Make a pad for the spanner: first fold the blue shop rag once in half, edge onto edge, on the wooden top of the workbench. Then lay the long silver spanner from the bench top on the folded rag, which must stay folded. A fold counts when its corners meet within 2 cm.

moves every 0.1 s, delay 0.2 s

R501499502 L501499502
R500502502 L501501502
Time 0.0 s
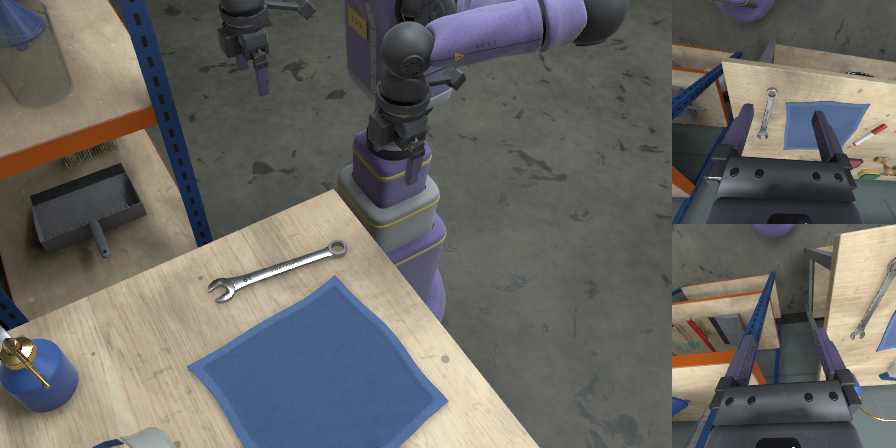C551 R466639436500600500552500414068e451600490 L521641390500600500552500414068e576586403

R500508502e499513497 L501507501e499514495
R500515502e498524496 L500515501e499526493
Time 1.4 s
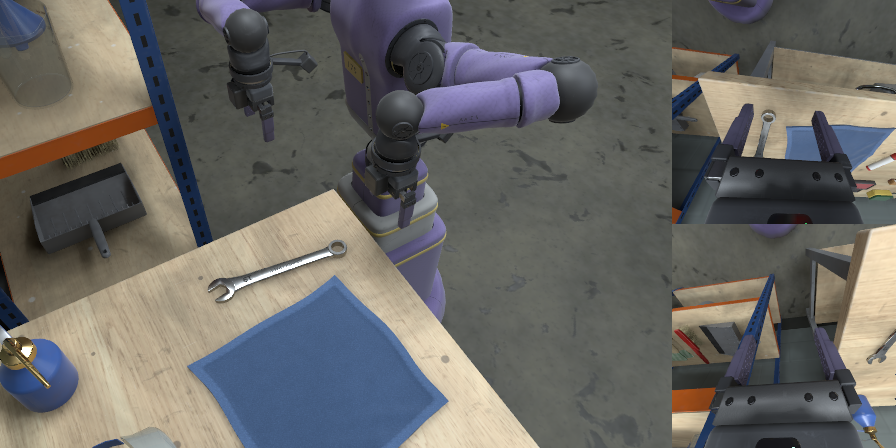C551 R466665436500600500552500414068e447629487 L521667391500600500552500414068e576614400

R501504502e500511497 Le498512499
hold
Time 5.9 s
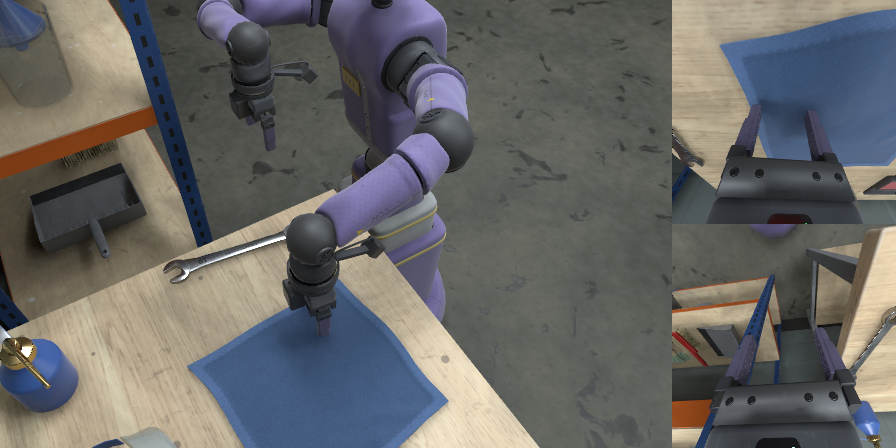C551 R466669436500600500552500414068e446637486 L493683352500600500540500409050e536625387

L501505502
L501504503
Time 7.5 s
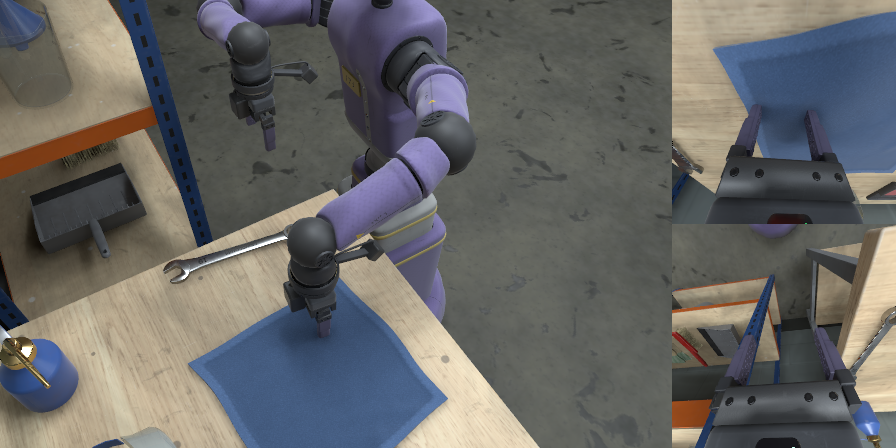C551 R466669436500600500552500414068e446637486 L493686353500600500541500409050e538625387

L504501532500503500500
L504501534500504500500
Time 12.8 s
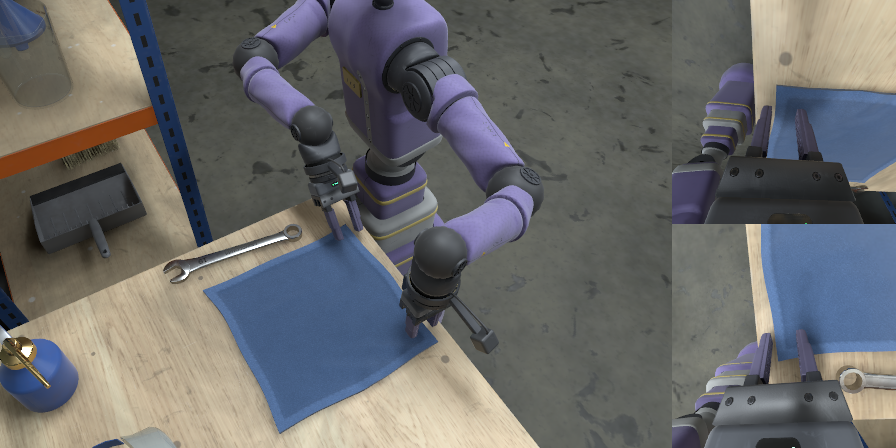C551 R505682390532579448415500448027e463649464 L532683348500600500414500448027e567653389

R501504502 L502504503
R501504502 L501504504
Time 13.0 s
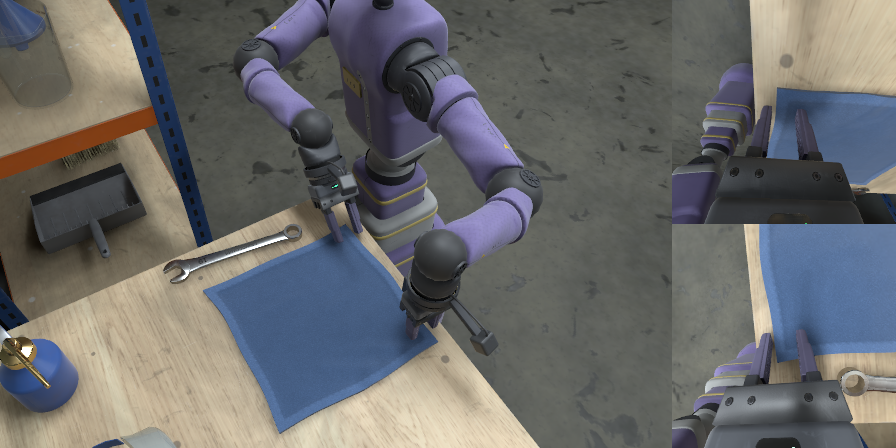C551 R505684390532579448415500448027e463650465 L532685348500600500414500448027e567654389

R501505502 L501505503
R500499501500500500497 L502499502
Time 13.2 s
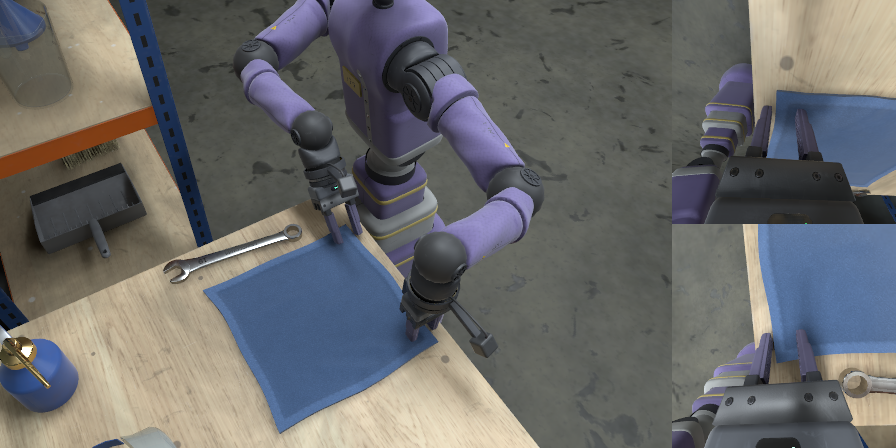C551 R505685390532579448415500448028e463650465 L532686348500600500414500448027e568654389

R500499502501500500509
R501500502501500500490
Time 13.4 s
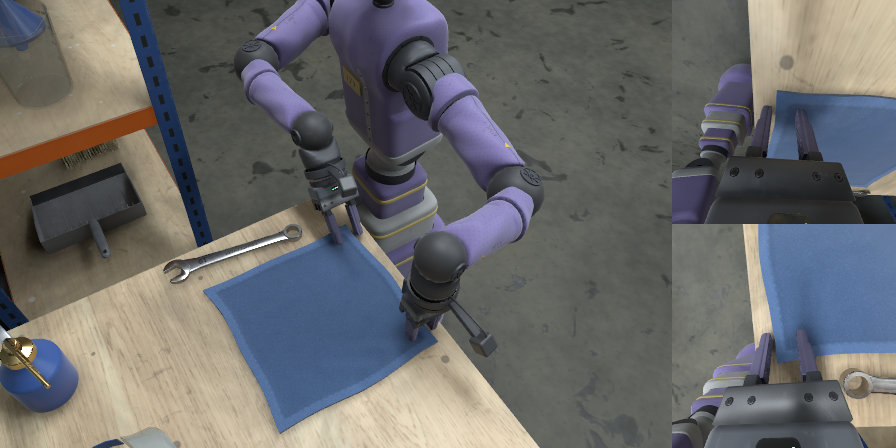C551 R505685390532578447415499448028e463651465 L532686348499600500414499448027e568654389

R501499502500500500505
hold
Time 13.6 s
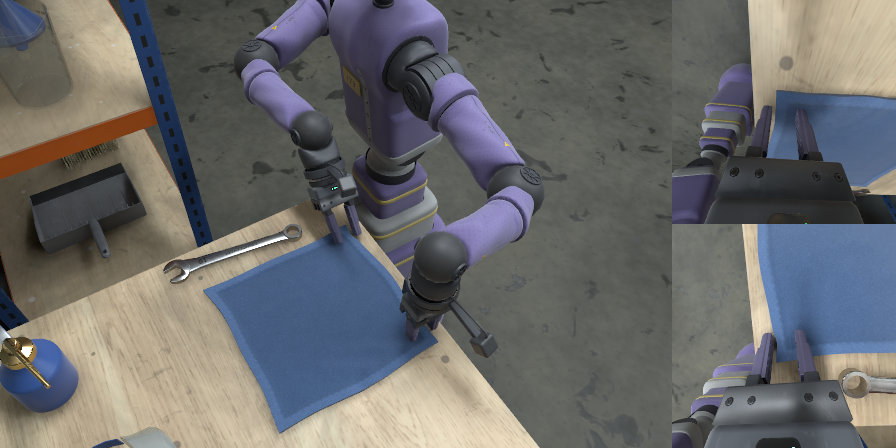C551 R505685390532579447415500448025e463650465 L532686347499600500414500448027e567653389

hold
R501501502 L501500504
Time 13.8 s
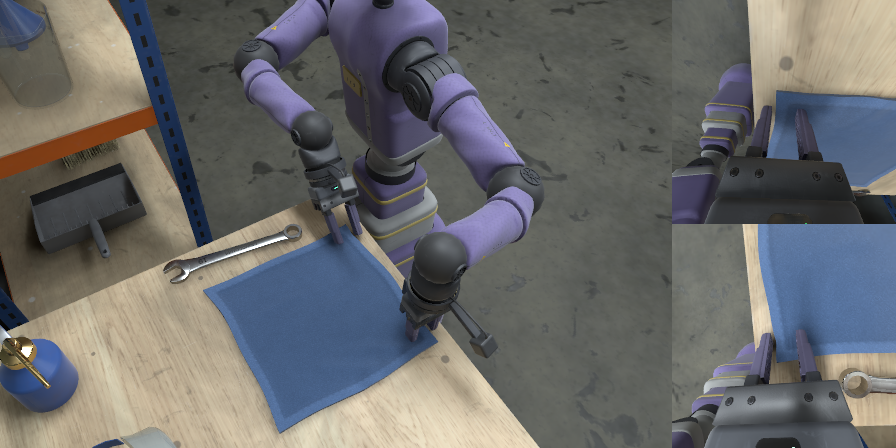C551 R505685390532579448415500447027e463650465 L532686347499600500414500448027e567653389

R501502502500500500490 L501501504500500500493
R500501502500500500490 L501502502
R498501501500500500490 L500501501500500500487
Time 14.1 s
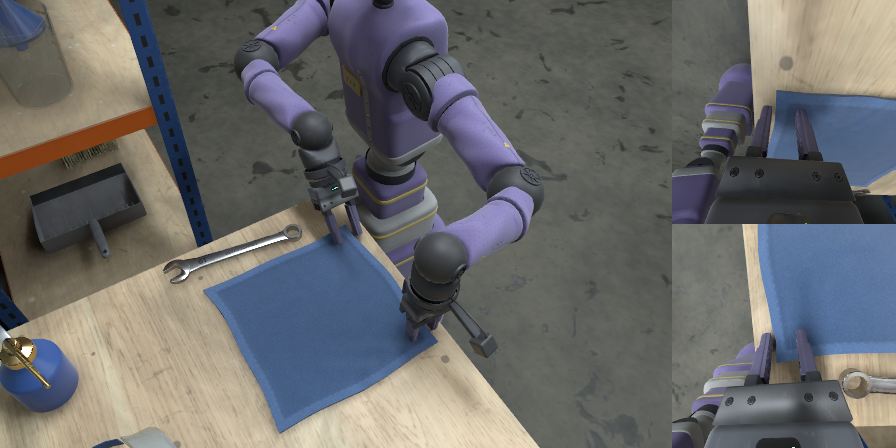C551 R505685390532579447415500448027e463650465 L532686348500600500414500448027e567654389

R498501500500500500494 L499501501
R497501499500501500492 L499501501500500500493
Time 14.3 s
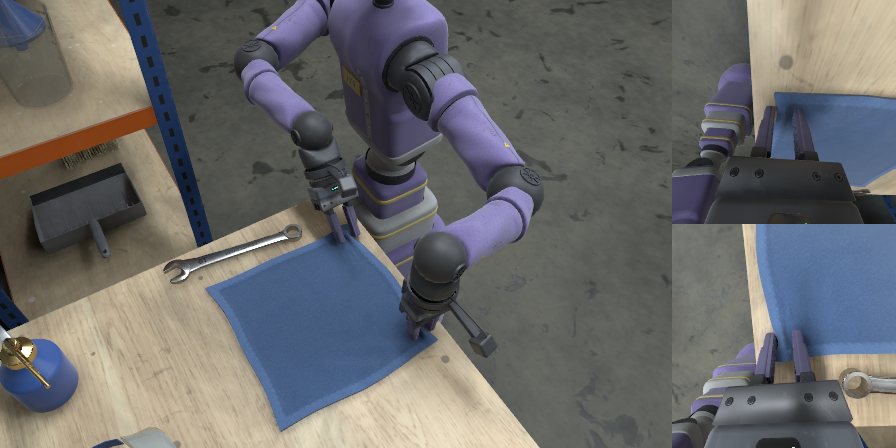C551 R505685390532579447415499448017e463650465 L532686348499600500414499448020e567653389

R497501500 L499501501500500500494
R498501500501500500495 L498501501
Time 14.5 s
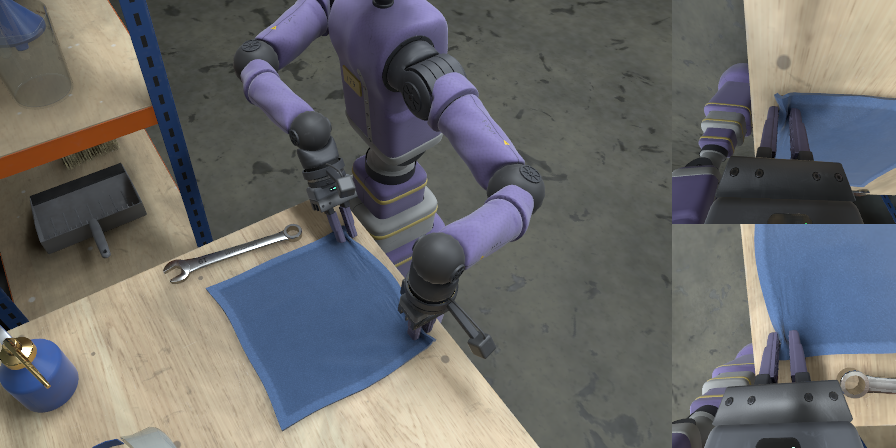C551 R505685390532578447415499448011e463651465 L531686347499600500414499448013e567652389

R497502499 L498501500
R497501500 L499501500
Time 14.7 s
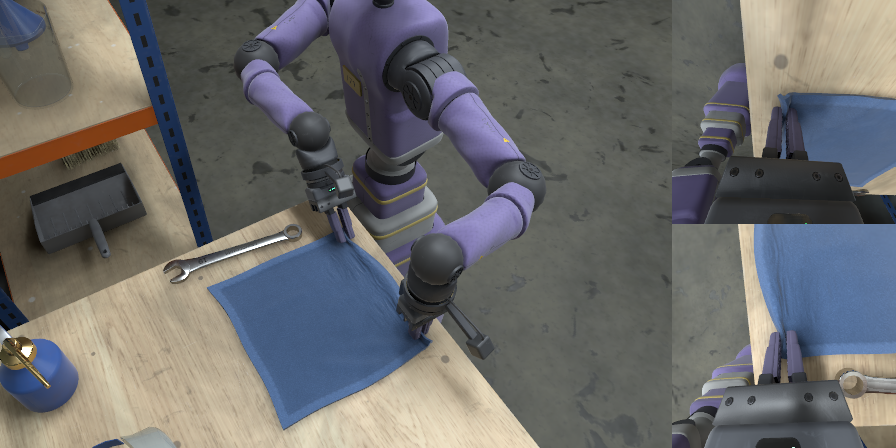C551 R504685389532578447415499448007e463651465 L531686347499600500414500448005e567650389

R498501500500500500500
hold
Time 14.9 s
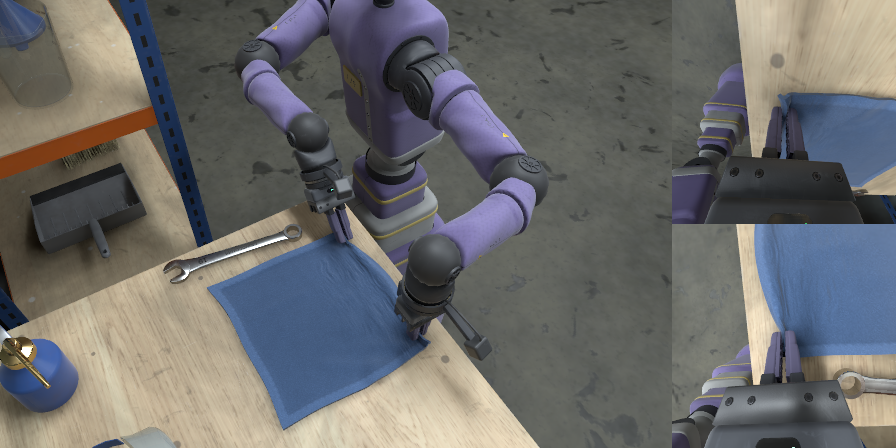C551 R504685389532579447415500448004e464651464 L530686347500600500414500448005e567647389

hold
hold
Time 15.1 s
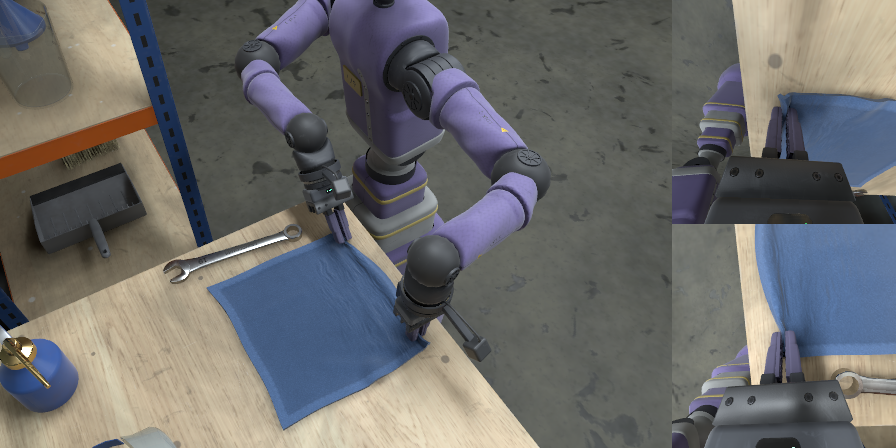C551 R503685389532579447415500448004e464651464 L530686346499600500414500448005e567645388

R500492502500500501500 L501492502
R500482501499500502500 L501482502
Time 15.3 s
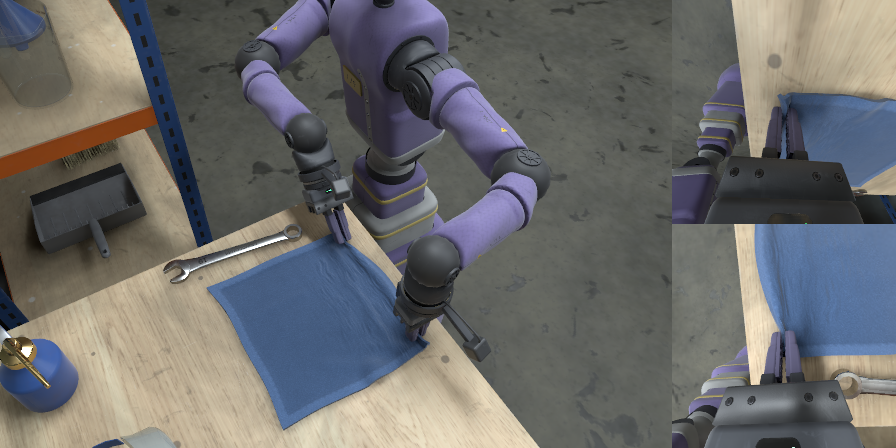C551 R503685389532579447415500448004e464651464 L530686346499600500414500448005e567645388

R500471502498500502500 L501471503499500500500
R501464504498500502500 L502464505499500501500
